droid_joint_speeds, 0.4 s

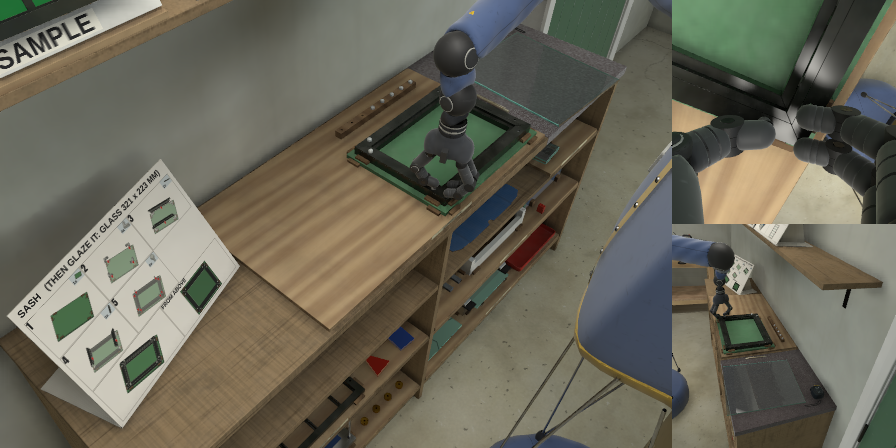R joints 92 49 -117 125 -68 -14 -27, 563 -257 56, 2 0 -100, -98 -18 -2, 15, tips 0 -19 155, 15 19 160, -15 19 160. Torso joints 825. Base. Camera 162 823 1124, 37 -58 -73, -84 -54 0

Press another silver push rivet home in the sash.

[0.08, 0.06, 0.06, -0.08, -0.06, 0.14, -0.11, 0.83, 0.000, -0.010, 0.005, 0.000, 0.005, 0.000, 0.000, 0.006, 0.000, 0.000, 0.000, 0.000, 0.000]
